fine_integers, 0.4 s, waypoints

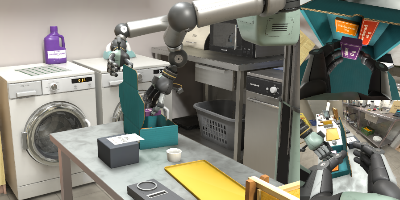R 621 -142 266, -1 96 -29, 100 3 7, 16, tips 0 -17 145, 23 16 146, 0 16 146, -23 16 146. L 504 -19 123, 47 1 -88, -25 96 -13, 41, tips 0 29 145, 23 -28 146, 0 -29 146, -23 -25 146. Base. Camera 645 1621 584, -8 -97 -25, -100 9 -1
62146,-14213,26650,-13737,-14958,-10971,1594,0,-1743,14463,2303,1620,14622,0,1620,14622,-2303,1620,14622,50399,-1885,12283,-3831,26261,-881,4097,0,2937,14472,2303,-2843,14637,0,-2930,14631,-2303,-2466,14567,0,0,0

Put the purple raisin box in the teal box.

62164,-14154,26658,-13739,-14974,-11004,1642,0,-1787,14477,2303,1632,14617,0,1632,14617,-2303,1632,14617,50945,-5093,6199,-3773,26258,-929,2710,0,2157,14266,2303,-2545,14539,0,-2122,14475,-2303,-2332,14534,-8,0,-1
